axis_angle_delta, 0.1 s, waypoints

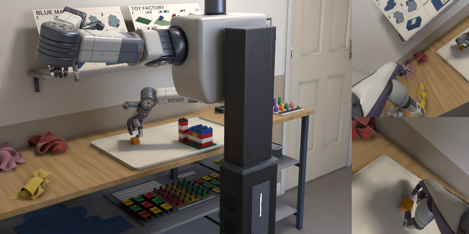R 604 8 37, -4 5 -100, 100 -2 -4, 28, tips 15 17 109, 16 76 109, 6 44 64, -10 42 57, -22 41 51. L 380 380 397, 0 0 -100, -100 0 0, 96, tips 15 12 123, 21 -106 124, 4 -106 125, -13 -107 122, -28 -104 102. Base. Camera -1052 956 658, 78 -56 -27, -59 -81 -3

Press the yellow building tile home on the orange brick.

right position: 1.3 -0.1 2.3; rotation: -0.22 -0.97 -0.06 4.4; gripper: 4.8; thumb: 0.1 -1.4 1.6; index: -0.1 1.6 1.6; middle: 0.0 0.0 0.7; ring: 0.0 -0.2 0.5; little: 0.0 -0.1 0.5
left position: 0.0 0.0 0.0
base: 0.0 0.0 0.0
